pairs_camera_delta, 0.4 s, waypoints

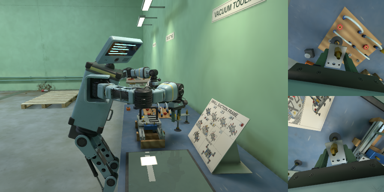R 214 156 1232, 0 98 20, -74 14 -66, 47. L 97 -22 1838, 2 98 20, 48 17 -86, 47. Base. Camera 529, -1 -98 -20

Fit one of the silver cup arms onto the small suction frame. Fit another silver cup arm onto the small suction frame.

R: position x=-50 y=+23 z=-70 rotation rx=+0.3 ry=-39.9 rz=-8.3 grip=-10 | L: position x=+3 y=+21 z=-108 rotation rx=-0.3 ry=+7.4 rz=+1.4 grip=-10 | base forward=+0 left=+0 turn_left=+0.0
